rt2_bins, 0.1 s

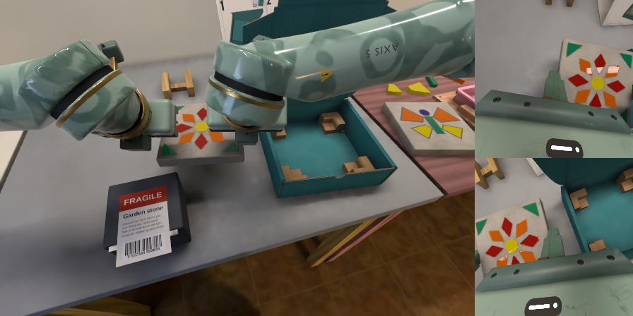R 520 -14 113, 56 -1 -83, -1 -100 1, 0. L 510 150 111, 57 2 -82, 2 -100 -1, 0. Base. Head 0 52. Camera 214 1 409, 61 0 -79, 0 -100 0

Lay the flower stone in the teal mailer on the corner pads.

0 128 128 128 128 128 128 254 128 128 128 128 128 128 254 127 126 128 128 128
